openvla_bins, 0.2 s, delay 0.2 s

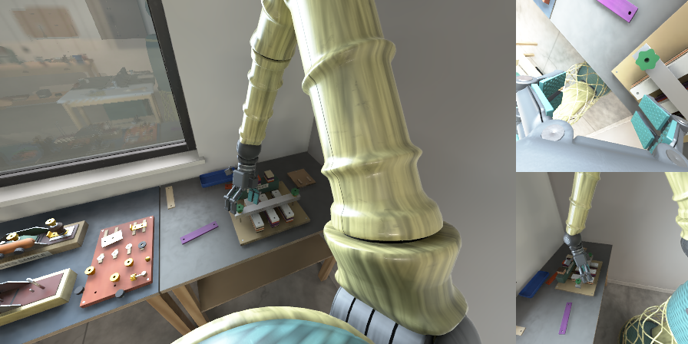R -60 133 734, -12 95 28, 63 -15 76, 112. Base. Camera 758, 0 -77 -63

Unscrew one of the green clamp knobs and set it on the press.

126 126 138 137 150 134 255 128 128 128
